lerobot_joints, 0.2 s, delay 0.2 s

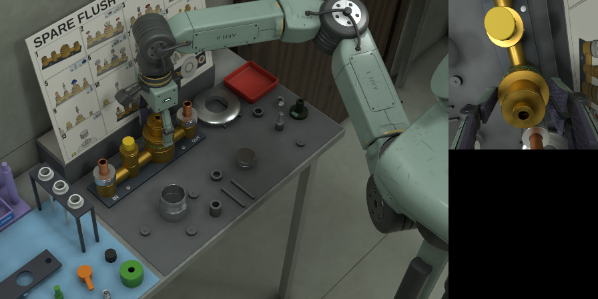R joints 32 110 -86 95 -70 92 -14, 719 157 87, 0 0 -100, 98 -21 0, 65. Torso joints 570. Camera -95 815 1246, 45 -47 -76, -70 -72 4
{"j1.pos": 32.1, "j2.pos": 109.8, "j3.pos": -86.2, "j4.pos": 94.9, "j5.pos": -69.9, "j6.pos": 92.1, "j7.pos": -13.9, "grip.pos": 54, "t1.pos": 569.6}

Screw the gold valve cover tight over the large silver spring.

{"j1.pos": 32.3, "j2.pos": 110.8, "j3.pos": -87.1, "j4.pos": 94.8, "j5.pos": -68.9, "j6.pos": 90.9, "j7.pos": -3.0, "grip.pos": 46, "t1.pos": 569.7}
